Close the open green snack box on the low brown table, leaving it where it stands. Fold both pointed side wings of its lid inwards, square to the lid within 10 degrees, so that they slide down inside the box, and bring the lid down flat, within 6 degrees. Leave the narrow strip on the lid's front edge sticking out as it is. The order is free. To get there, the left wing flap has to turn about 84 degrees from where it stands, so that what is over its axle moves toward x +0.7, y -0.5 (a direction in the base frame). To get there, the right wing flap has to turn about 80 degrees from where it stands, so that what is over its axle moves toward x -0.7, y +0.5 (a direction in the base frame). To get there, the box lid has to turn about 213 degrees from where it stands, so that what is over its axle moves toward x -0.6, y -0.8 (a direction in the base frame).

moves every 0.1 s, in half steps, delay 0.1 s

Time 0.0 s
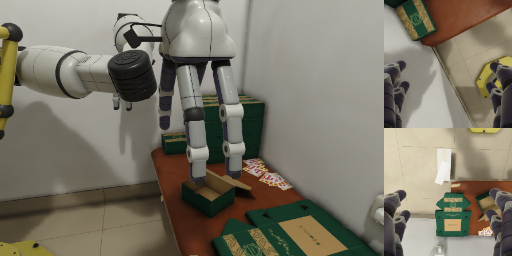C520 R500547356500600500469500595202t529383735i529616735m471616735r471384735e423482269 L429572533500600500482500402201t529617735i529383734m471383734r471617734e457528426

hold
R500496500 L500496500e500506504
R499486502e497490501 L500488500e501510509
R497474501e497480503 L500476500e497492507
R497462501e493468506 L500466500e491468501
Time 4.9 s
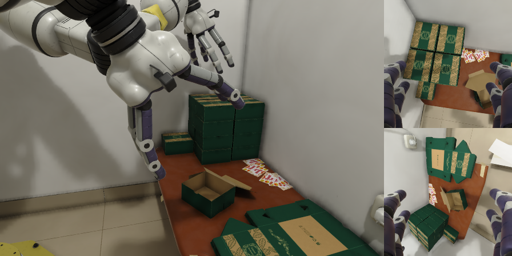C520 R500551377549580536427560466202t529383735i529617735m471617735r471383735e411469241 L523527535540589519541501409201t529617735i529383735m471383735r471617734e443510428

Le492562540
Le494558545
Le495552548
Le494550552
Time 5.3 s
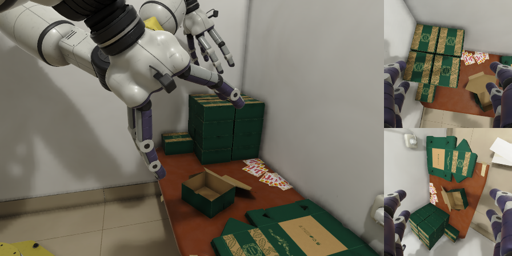C520 R500550377548580537427560467202t529383735i529617735m471617735r471383735e410470240 L522527535543588520540501408201t529617735i529383735m471383735r471617734e441522435

Le493548553
R501516509497488492500t500509500i500491500m500491500r500509500 L511506489499496497500e487544531
R500554526492462473500t500504501i500494502m500494502r500506502 L540522460501482492500e472538478
R502588542486442455500t500501500i500499500m500499500r500501500 L561538426505470487500
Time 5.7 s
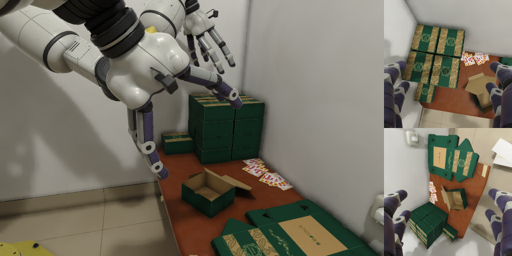C520 R500552378549578539432562461197t529389735i529611735m471611735r471389735e410470240 L524527534543588521543500410201t529617735i529383735m471383735r471617735e440533444

R501600550485436446500t500502499i500497499m500497499r500503499e498568499 L556546402507466488500e440544410
R499596556486436445500t500503499i500498499m500498499r500502499 L539550390509466489500e429566432
R499592556486442445500t500504499i500497499m500497499r500503499 L522556384509468489500e423584462
R501594555486446445500t500502501i500497501m500497501r500503501 L512568377508474492500e424596495
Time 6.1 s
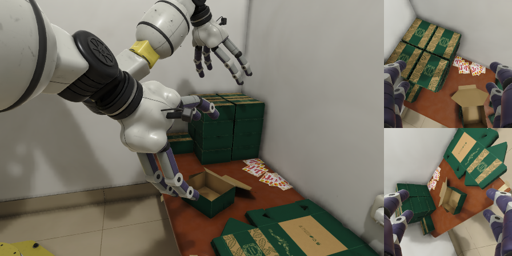C520 R501572390554565553483571432192t529391734i529608735m471608735r471392735e411481241 L534537514542583536565500424201t529617735i529383735m471383735r471617735e429541430

R501592556486450445500t500510503i500484504m500484504r500516504 L501578371504480495500e428588501
R499580554488460450500t500501501i500497501m500497501r500503501 L495582386501486498500e439572505
R497566549490470457500t500507501i500488502m500488502r500512502e475632518 L492576404498492499500e449550498
R500554541491478464500t500497499i500505498m500505498r500495498e461648512 L492570425496496500500e461538501
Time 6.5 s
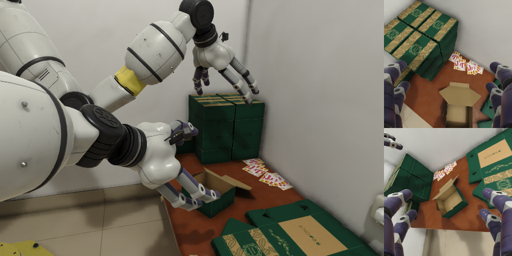C520 R502587401555553565529561426176t529397736i529599737m471599737r471401737e411500246 L534550492538580546576501435201t529617735i529383735m471383735r471617735e415558429

R502550538492482466500t500497499i500507498m500507498r500493498e448656515 L492570430495498502500e466536510
R502554538492484466500e439662522 L493580432495500502500e463534506
R503552540492486466500t500499499e432662533 L495588433495500502500e465538518
R501550544493488465500i500501499m500501499r500499499e425660545 L495600433492504503500e461538516
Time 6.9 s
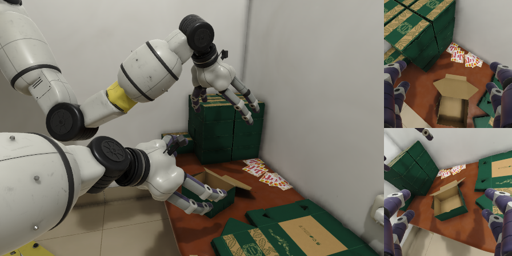C520 R502599411556544570556542429186t529394735i529605735m471605735r471395735e404525251 L532567475536581547579500439201t529617735i529383735m471383735r471617735e406566429

R502552546491490464500e417660559 L495616439494508504500e456542517
R502550546491494464500e408656570 L498624447494510504500e455544531
R500550548490498468500e403652583 L497632455492512503500e453544530
R501542544491502470500e397642592 L498622467492514503500e455538520
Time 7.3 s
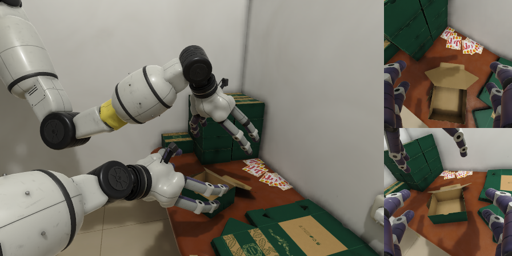C520 R503608420558538572570523432185t529394735i529605735m471605735r471395735e393551261 L531588464535582545577501437201t529617735i529383735m471383735r471617735e398574434

R500534543491506475500e394632599 L495604474492514503500e463536532
R499530539491508479500e392618605 L496586483496512500500e472534547
R502522533493510484500e396602606 L497568492496510500500e476526538
R499514523498510490500e411578591 L497548492496508500500
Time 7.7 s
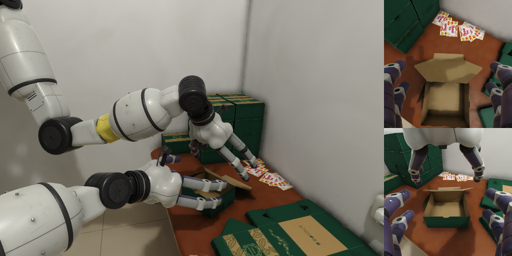C520 R504615428563533570573505432186t529394735i529605734m471605734r471394734e377573278 L531610458537584540573501431201t529617735i529383735m471383735r471617735e391581440

R500508511 L498522499
R499504502502506496500
L500498500
hold
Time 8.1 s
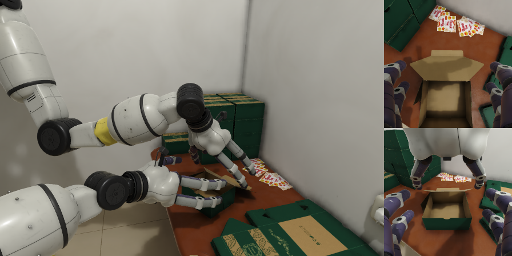C520 R504617431567531567571500429186t529394735i529606734m471605734r471394734e367582289 L531617457538584538570500429201t529617735i529383735m471383735r471617735e388583443

R501502503500502500500 L500504500
R498506506500502500500e481512520 L497508501
R500518511500504500500e476518533 L497518503500502500500
R507532520e479516550 L498530506501502498500
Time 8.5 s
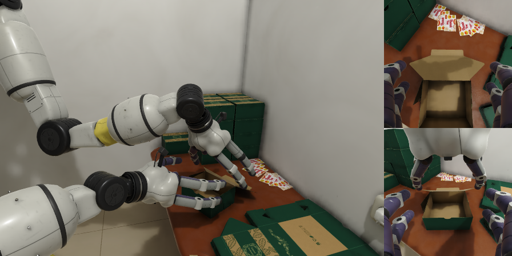C520 R504618432568531567570500429186t529394735i529605734m471605734r471394734e365583291 L530618457538585537570500429201t529617735i529383735m471383735r471617735e388583443

R517546527e487510562 L501544509503502497500
R526550530e496504568 L508550512505500493500
R526546526t500511500i500489500m500489500r500511500e500500563 L513548516506500492500
R520536519t500513500i500488500m500488500r500512500e498500551 L518546520506500492500
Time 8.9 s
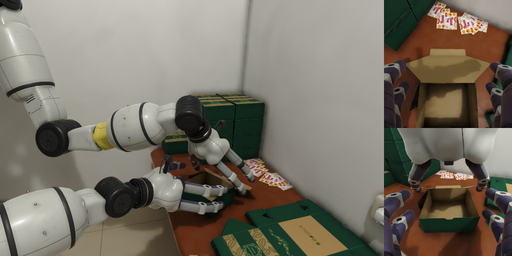C520 R508627437568530566569500428185t529395735i529605734m471605735r471395734e364584302 L532627459540583539570500428201t529617735i529383735m471383735r471617735e385585445

R514522514i500488500m500488500r500512500 L521536522506502492500
R510516508t500505500i500495500m500495500r500505500 L522532520506502492500
R506510507t500503500i500495500m500495500r500505500 L520526519505502493500
Rt500505500i500495500m500495500r500505500 L517518516504502495500
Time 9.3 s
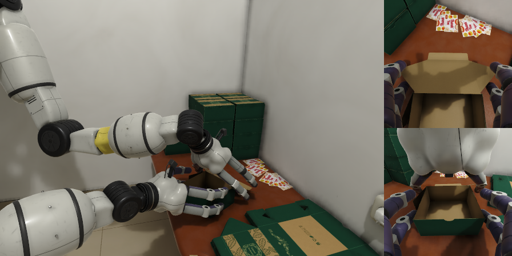C520 R511632440569530566569500428158t529408735i529592734m471592734r471408734e366583308 L536634464544579543570500429201t529617735i529383735m471383735r471617735e385587448

Rt500499501i500491501m500491501r500509501 L514512514502502494500
Rt500507501i500480501m500480501r500520501 L511508511
Rt500515501i500471500m500469500r500531500 L506506507
Rm500470501
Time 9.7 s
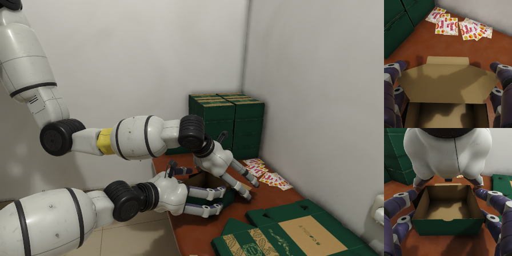C520 R511632440569531566569500428136t529414736i529576735m471588734r471412734e366583309 L539637466546577544570500428201t529617735i529383735m471383735r471617735e385587450

Rt500495499i500517499m500499500r500501500
Rm500500501r500500501
Rm500499500 L502500501
Rr500502500
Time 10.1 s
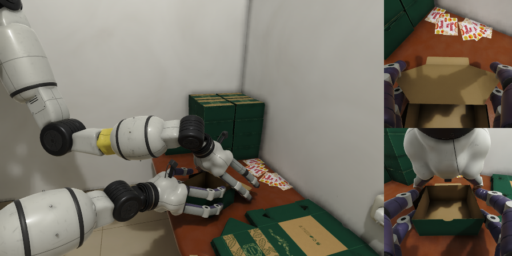C520 R511632440569531566569500428139t529415735i529580735m471589734r471411734e366583309 L539637466546577544569499428201t529617735i529383735m471383735r471617735e385587451

Ri500502500r500503500
Rm500497500 L502498501
Rr500503500 L507492505502500501500
Rr500504500 L511486511
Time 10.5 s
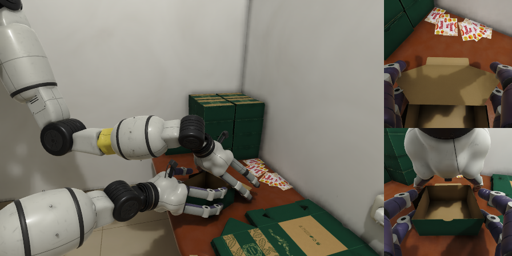C520 R511632440569531566569500428149t529413735i529587734m471589734r471411734e366583309 L540637467546577544569499428201t529617735i529383735m471383735r471617735e385587451

Rm500496501 L514480514502502501500
L515476517
Rr500504501 L517474516
Rm500495501 L517472518t500489500i500511500m500511500r500489500
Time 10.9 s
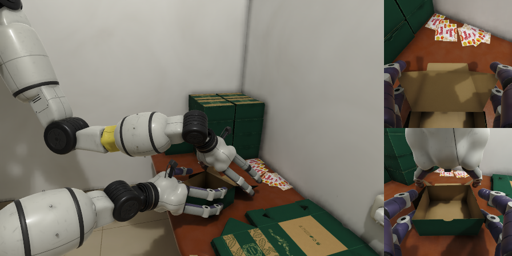C520 R511632440569531566569500427149t529413735i529587734m471589735r471411734e366583310 L543632470547577544569501427201t529617735i529383735m471383735r471617735e388586452

Rr500505501 L515472517t500488500i500512500m500512500r500488500e519492512
Rm500495500 L515474515t500490500i500511500m500511500r500489500
Rm500494500 L516474513t500494500i500511500m500511500r500489500
Rr500506500 L513478512t500495500i500511500m500511500r500489500
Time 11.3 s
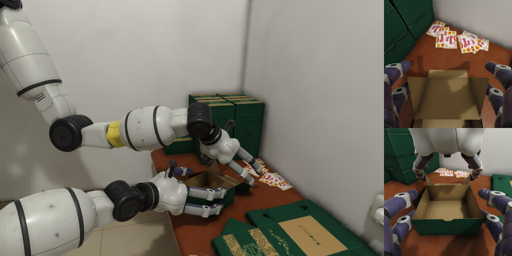C520 R511632440569531566569500428149t529413735i529587734m471589735r471411735e366583309 L545627473547576545569501427183t529605735i529396735m471395735r471605735e392584454

L509480510t500494500i500511500m500511500r500489500
L508484508t500493500i500511500m500511500r500489500
L506488502t500492500i500511500m500511500r500489500
Rm500494501r500507501 L502494501t500492500i500511500m500511500r500489500
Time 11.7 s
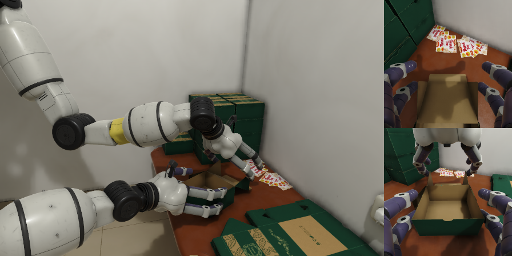C520 R511632440569531566569500428149t529413735i529587734m471588734r471412734e366583309 L548623475546577544569501427157t529595735i529412735m471411735r471589735e394583454

Rm500493501 Lt500492500i500504500m500504500r500496500
Lt500492500i500508500m500508500r500492500
Rr500507501 Lt500491500i500511500m500512500r500488500
Lt500491500i500511500m500512500
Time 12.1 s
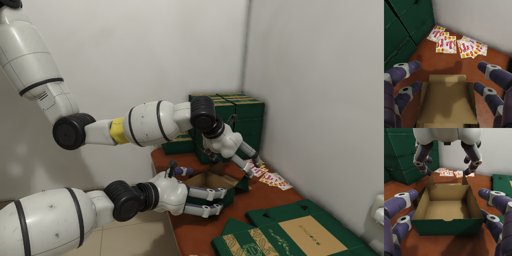C520 R511632440569531566569500428149t529413735i529587734m471588734r471412734e366583309 L548622475546577544569501427140t529586735i529419735m471419735r471581735e395583454

Rm500492501r500508501 Lt500491500i500505500m500505500r500495500
Lt500492500i500503500m500503500r500496500
Lt500492500m500502500
Lt500502500i500506500m500506500r500494500
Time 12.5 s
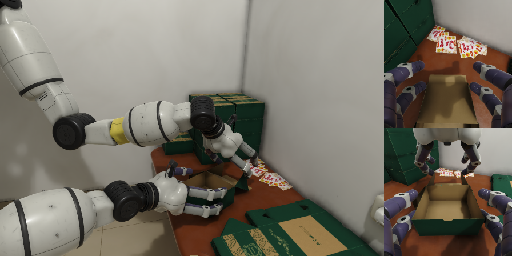C520 R511632440569531566569500428149t529413735i529587734m471588734r471412734e366583309 L548622475546577545569501427117t529573735i529430735m471429735r471571735e395583454

Lt500499500i500501500m500501500r500499500
Rm500491501r500509501 Li500501500m500501500r500499500
Lt500503500i500494500m500494500r500506500
Lt500515501i500482501m500483501r500517501
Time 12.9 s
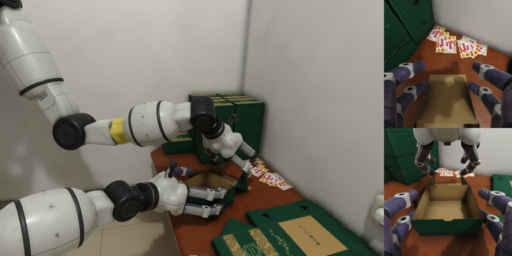C520 R511632440569531566569500428149t529413735i529587734m471588734r471412734e366583309 L548622475546577545569501427113t529571735i529432735m471432735r471568735e395583454

Lt500521500i500474500m500475500r500525500
Lt500519499i500479499m500479499r500521499
Rm500490501 Lt500512499r500512499
Rr500510501
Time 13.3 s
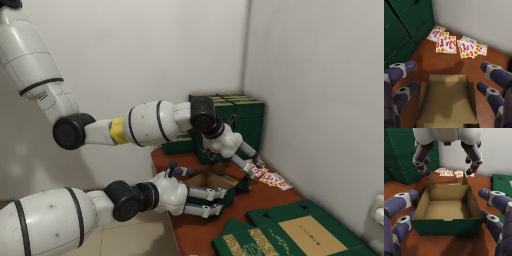C520 R511632440569531566569500428149t529413735i529587734m471588734r471412734e366583309 L548622475546577545569501427162t529594735i529407735m471407735r471593735e395583454

Lt500501500
Lt500498500
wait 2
Rr500511502
Rm500489501
hold
Rr500511501
L500502500
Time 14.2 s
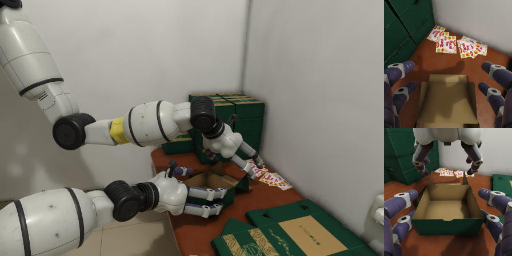C520 R511632440569531566569500428149t529413735i529587734m471588734r471412735e366583309 L548622475546577545569501427165t529596735i529405734m471405734r471596735e395583454

L495512496
L490526492
Rm500488501 L485540485499500497500
Rr500512500 L480548481
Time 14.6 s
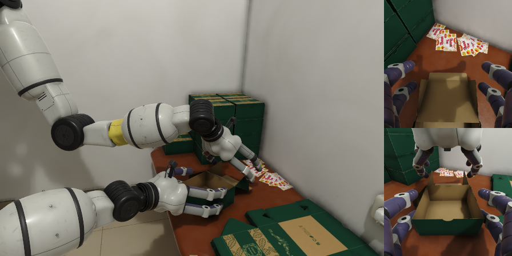C520 R511632440569531566569500428149t529413735i529587734m471588734r471412735e366583309 L547625474546577544569501427165t529596735i529405734m471404734r471596735e394583454

L478550480e470516500
L480548481500502500500
L487532488
R500500500m500487501 L492520492
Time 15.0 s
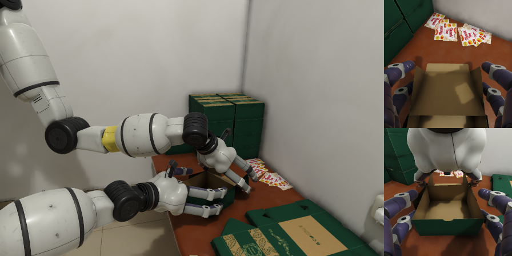C520 R511632440569531566569500428149t529413735i529587734m471588734r471412734e366583309 L542636470547576544568500427165t529596735i529405734m471404734r471596735e388586453

hold
hold
Lt500495500i500505500m500505500r500496500
Rr500512501 Lt500488500i500512500m500512500r500489500
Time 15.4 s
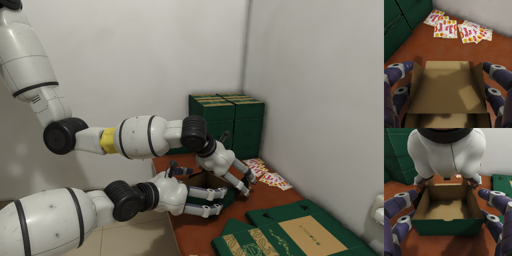C520 R511632440569531566569500427149t529413735i529587734m471588734r471412734e366583309 L542638469547576544568500427165t529595735i529405734m471405734r471595735e387587453

Lt500492500i500503500m500503500r500496500
Rm500486501 Lt500499500i500504501m500504501r500497501
Lt500504500i500504500m500504500r500497500
Lt500501500i500505500
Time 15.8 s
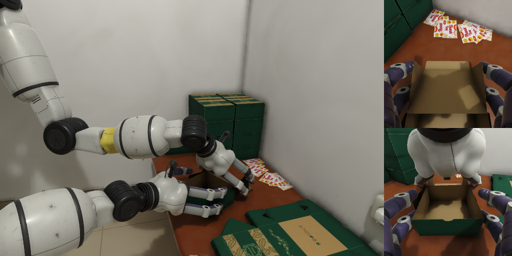C520 R511632440569531566569500428149t529413735i529587734m471588734r471412734e366583310 L542638469547577544568499427150t529588735i529412735m471412735r471589735e387587453

Lt500497500
Rr500513501 Lt500495500r500497500
Lt500498500i500504500m500505500r500497500
Lt500498500i500501500m500501500r500499500
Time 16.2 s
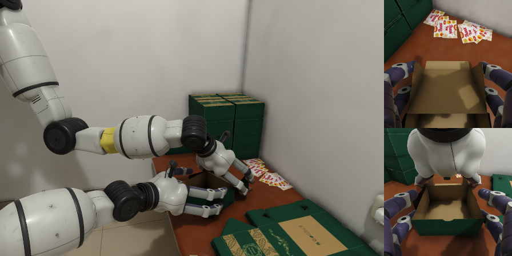C520 R511632440569531566569500427149t529413735i529587734m471588734r471412734e366583310 L542638469547577544568499427144t529586735i529416735m471416734r471585735e387587453

Rm500485501 Li500504500m500503501r500497500
L505500504503500497500i500499500m500498500r500500499
L511500511506500496500r500501500
L517500518507500494500r500501500
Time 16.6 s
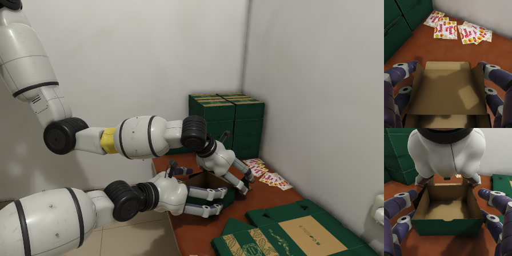C520 R511632440569531566569500427149t529413735i529587734m471588734r471412734e366583310 L543638470548575545568500427140t529584735i529418735m471418735r471582734e387587453

L522496520506500492500m500499500
R500500500 L525492523505500493500
L528488527504500495500t500496500i500503500m500504500r500496500
Rr500514501 L526482526i500505500m500505500r500495500
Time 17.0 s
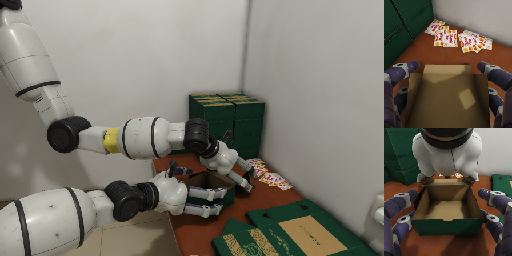C520 R511632440569531565569500427149t529413735i529587734m471588734r471412734e365583310 L548636475551571548569500427141t529584735i529417735m471416734r471584734e389586455

Rm500484501 L525474523m500505500
L522462520t500497500i500504500m500504500r500496500
L517458518i500503500m500504500e518492514
L512450513t500500499i500498500m500499500r500501500
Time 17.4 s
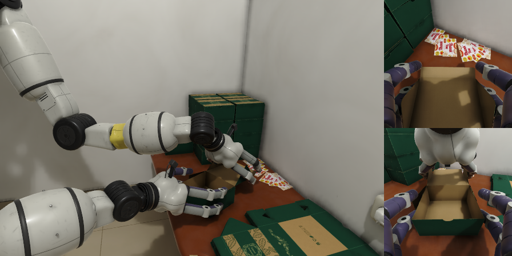C520 R511632440569531565569500427149t529413735i529587734m471588734r471412734e365583310 L553630479551571548569500427131t529579735i529422735m471422734r471578734e393584457

L508446508497500501500t500501500
L501442498496500505500
Rr500514502 L495440496495500507500i500499500
L489444489494500508500
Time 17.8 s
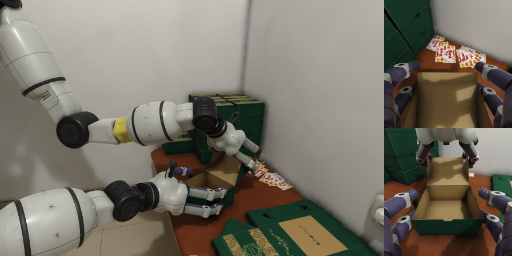C520 R511632440569531566569500427149t529413735i529587734m471588734r471412734e366583309 L553619480551573547568500427133t529580735i529420735m471420734r471580734e396582458

Rm500484501 L483446484492498508500e516486487
Rm500484501r500515501e492504510 L479448478492498510500e517486485
L477452477494498510500
Rr500516501 L472456473493498512500
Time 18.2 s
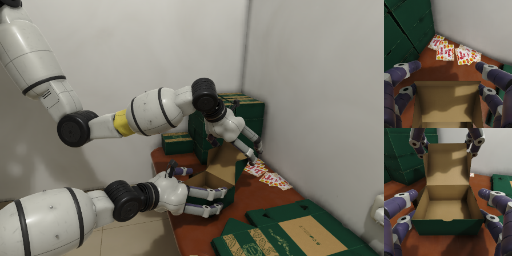C520 R511632440569531566569500428149t529413735i529587734m471587734r471412735e365583310 L549607476547578542568499426134t529580735i529420735m471420734r471580734e399580455

L469462470491498511500t500495500i500505500m500501500r500495500
L464466466491498511500
L462474465493498512500t500496500i500505500r500499500
L461482462493498512500t500498500i500505500
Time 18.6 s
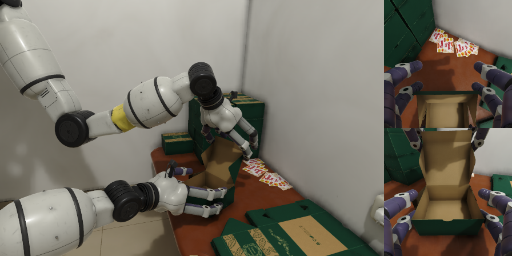C520 R511632440569531566569500428149t529413735i529587734m471587734r471412735e365584310 L542600470542583537567498426125t529575735i529424735m471421734r471577734e400578450

Rr500517501 L461488462493498512500i500505500
L461496462493498512500t500499500e501494477
Rr500517500 L461502462493498512500t500498500e498496480
L463508463493498512500t500497500e494496478
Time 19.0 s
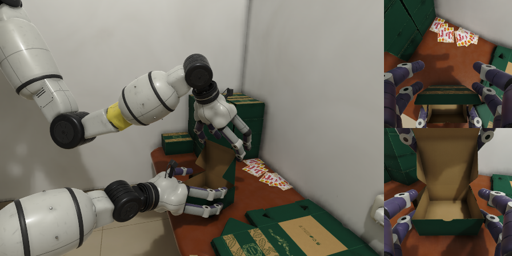C520 R511632440569531566569500428149t529413735i529587734m471587734r471412735e365584310 L535598463537587533568499426119t529574735i529429735m471421734r471578734e399578445

Rt500495500i500505500m500489502r500512501 L465512464492498510500t500501500i500502500m500503500r500498500e492498477
Rt500488500i500517500m500503503r500498503 L466516467492498510500t500499500i500505500m500506500r500494500
Rt500470499i500520501m500519504r500482504 L465522468494500510500t500498500i500499500m500504500r500496500
R498500499t500481501i500523500m500522503r500479503 L469524470494500508500i500499500m500506500r500495500
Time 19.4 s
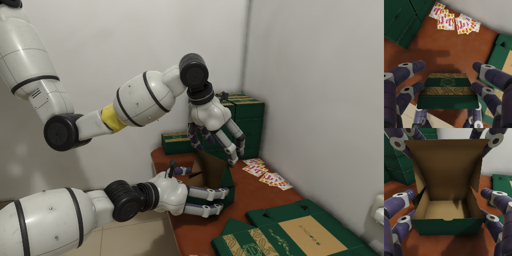C520 R511632440569531566569500427170t529403735i529599735m471590737r471410736e365584310 L526600455531591527568499427115t529573735i529432735m471425734r471575734e396578440

R496500498t500491501m500520499r500479499 L470528473494500508500i500501500
R489500489t500496500m500510497r500489497e478512500 L475530477495500507500t500498500i500504500m500505500r500495500
R482500482t500493499m500505497r500494497e465520496 L479532478495500507500t500499500i500499500m500502500r500498500
R472500473t500496499e453526489 L480532481495498507500
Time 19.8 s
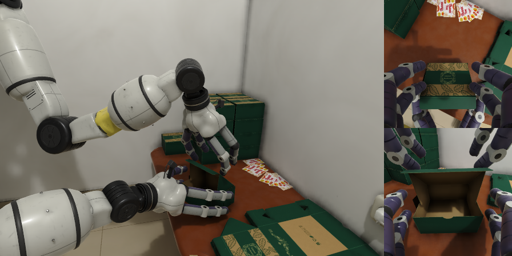C520 R509632439569531566569500428202t529384735i529617735m471614736r471386736e363585310 L520606449527593524568499427111t529570735i529433735m471430734r471570734e392579437

R465500468t500501500m500502499e450526479 L483534484t500501500
R461498462t500502500e450526469 L486534486498500504500
R458496459e451524461 L488534487497500503500
R458496461e454520459 L491530490
